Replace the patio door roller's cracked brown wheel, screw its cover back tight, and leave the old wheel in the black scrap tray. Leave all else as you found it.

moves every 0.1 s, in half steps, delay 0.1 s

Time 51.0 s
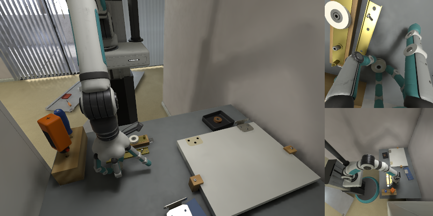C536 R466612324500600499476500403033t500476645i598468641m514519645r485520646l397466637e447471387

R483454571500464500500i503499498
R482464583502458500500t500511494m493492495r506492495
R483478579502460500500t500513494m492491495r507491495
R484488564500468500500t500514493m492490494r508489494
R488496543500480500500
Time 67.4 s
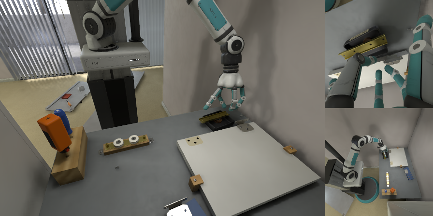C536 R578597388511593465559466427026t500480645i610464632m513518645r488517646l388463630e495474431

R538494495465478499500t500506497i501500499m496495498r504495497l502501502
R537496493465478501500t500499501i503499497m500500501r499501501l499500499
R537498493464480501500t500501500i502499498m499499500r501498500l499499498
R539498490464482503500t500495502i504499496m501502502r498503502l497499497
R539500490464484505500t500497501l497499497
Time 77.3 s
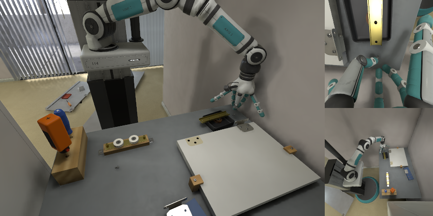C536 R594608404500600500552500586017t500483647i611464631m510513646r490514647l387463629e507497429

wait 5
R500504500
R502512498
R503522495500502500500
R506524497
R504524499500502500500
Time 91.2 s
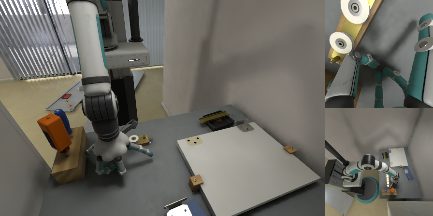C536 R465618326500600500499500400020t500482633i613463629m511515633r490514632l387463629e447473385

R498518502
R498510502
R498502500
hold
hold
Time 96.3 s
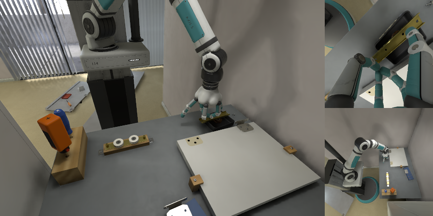C536 R553606383506600503526501403004t500491632i593470643m506508633r494508633l406470643e485470417

R538504529502496498500
R522502518500496498500
R510500508500498498500
hold
hold
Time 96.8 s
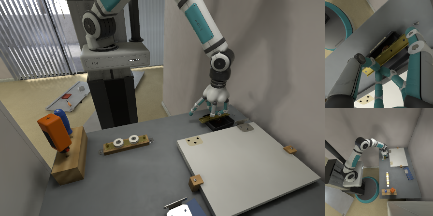C536 R561608388508600503529501404004t500491632i593470643m506508633r494508633l406470643e490474420

hold
Rt500503498m497498497r502497497
hold
hold
R496502501502498498500
R496506501501496496500
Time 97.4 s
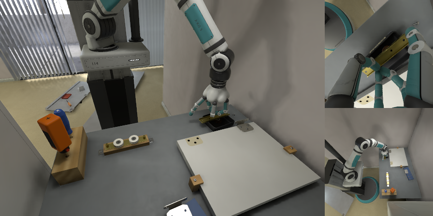C536 R561608388508600504529501404004t500491632i593470643m506508633r494508632l406470643e490474420

R498512500501494494500
R498514500500494492500
R496512501
R496510501502500498500
R498510502
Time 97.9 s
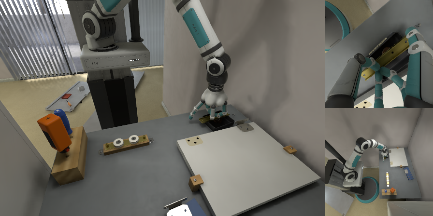C536 R561611388513599505533500406004t500491632i593470643m506508633r494508632l406470643e490475418

R498508500
hold
hold
R498498502
R498498502
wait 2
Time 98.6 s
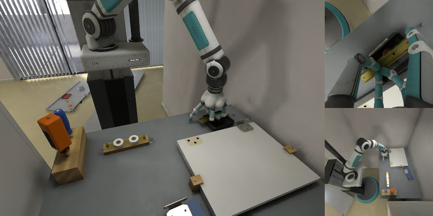C536 R561613388513599505533501405004t500491632i593470643m506508633r494508632l406470643e491476418

Rt500501499m499499499r501498499
Rt500501500m500499500r500499500
Rt500499500m500501500r500501500
Rt500499500m501501500r499501500
Rt500498500
Rt500495500i509497495m502503500r497504500l491497495
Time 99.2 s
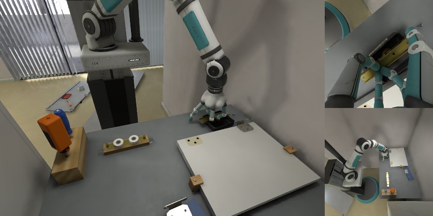C536 R561613388513599505533501405006t500490633i593470643m507509633r493509633l406470643e491476418

Ri511496493r498503500l487496492
Ri512496492l488496491
Ri510497492r500501500
Ri508498494l496499497
R496492501i506498496
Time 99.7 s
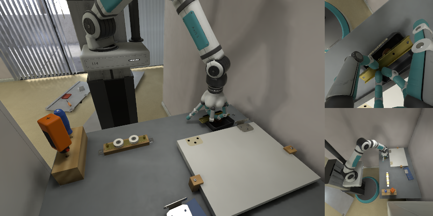C536 R561613388513599505533501405013t500485633i607465634m508512633r491512633l396466636e491476418

R496484501l495498496
R496472501497498505500t500497500i502499498m502503500r498503500
R496462501494498513500l496499497
R496460501493500518500l496499496
R496466499493502516500
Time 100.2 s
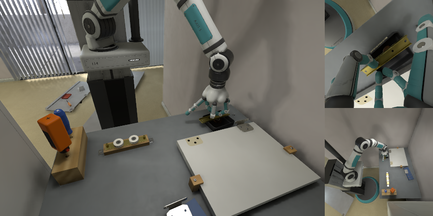C536 R561607388507600503533501406018t500483633i612464630m510514633r490514632l390464632e490474420

R494478499496500511500l496499496
R496488501l498499498
R496496501498500502500
Rl497499497
hold
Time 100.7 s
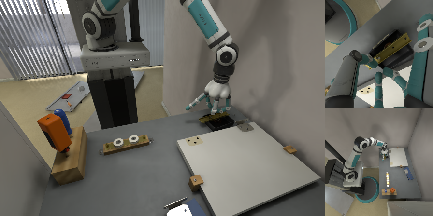C536 R560603388500600500533500406020t500482633i612463629m510515633r489515632l390464632e490473421

hold
R501498504500494500500l496499496
R505498505500486500500
R511498506500474498500
R516496509500462498500
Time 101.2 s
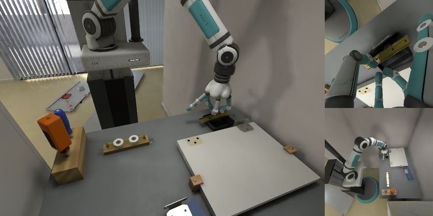C536 R561603388499600500540500408020t500482632i612463629m510515633r489515633l390464632e491474422

R523496514500448500500
R528498517500438500500
R530498517500432500500
R532496516500430500500
R534496516500430500500
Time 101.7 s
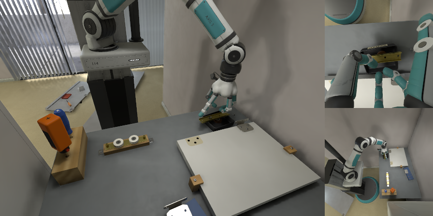C536 R569603392500600500582500443020t500482633i612463629m510515633r489515633l390464632e494477423

R532498518500430500500
R532500518500428500500
R532502518502428500500
R534502518502430498500
R534502518500430498500
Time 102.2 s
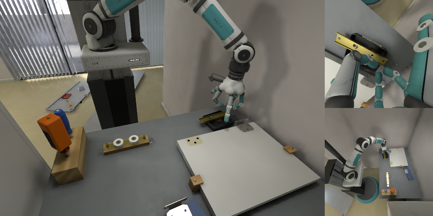C536 R579603396500600500600500506020t500482633i612463629m510515633r489515633l390464632e499483425

R536504517500428500500
R536508519500428500500
R536510517500430498500
R534510518500434498500
R528510517500444500500
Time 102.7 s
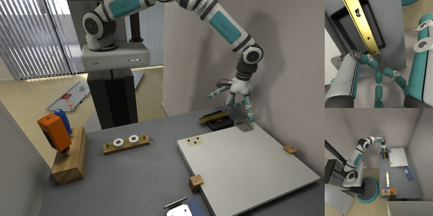C536 R589606401500600500574500567020t500482633i612463629m510515633r489515633l390464632e504491427

R523508512500456500500
R516504507500470498500
R507502505500482498500
R501500504
hold
